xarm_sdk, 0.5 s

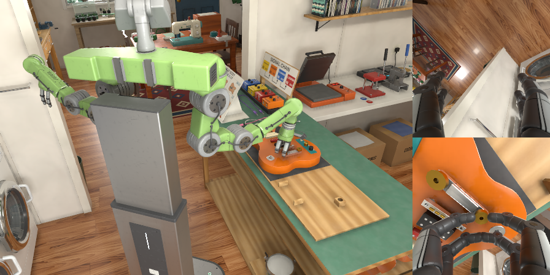R 420 -432 81, 1 14 -99, -100 9 0, 18, tips 19 -16 131, 18 18 131, -18 5 130, -18 -5 129. L 331 791 305, 49 23 -84, -87 19 -45, 126, tips 18 74 147, 18 -74 147, -18 -74 147, -18 74 147. Base. Camera -884 -552 966, 79 31 -52, 33 -94 -5
right.set_servo_cartesian([420.4, -432.4, 81.2, 179.9, 8.0, -95.3])
right.set_gripper_position(122)
right.move_thumb(19.2, -16.2, 130.6)
right.move_index(18.4, 17.9, 130.7)
right.move_middle(-18.4, 5.0, 129.5)
right.move_ring(-18.4, -5.0, 129.3)
left.set_servo_cartesian([331.4, 791.2, 304.6, -151.6, 17.2, -93.3])
left.set_gripper_position(850)
left.move_thumb(18.4, 74.0, 146.6)
left.move_index(18.4, -74.1, 146.5)
left.move_middle(-18.4, -74.1, 146.5)
left.move_ring(-18.4, 74.1, 146.5)
base.move(0.0, 0.0, 0.0)

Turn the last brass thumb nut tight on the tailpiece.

right.set_servo_cartesian([437.0, -442.9, 81.1, 180.1, 7.7, -158.3])
right.set_gripper_position(21)
right.move_thumb(18.7, -2.3, 122.2)
right.move_index(18.4, -5.2, 117.2)
right.move_middle(-18.4, -14.3, 115.8)
right.move_ring(-18.4, 14.2, 115.7)
left.set_servo_cartesian([331.4, 791.2, 304.7, -151.6, 17.3, -93.4])
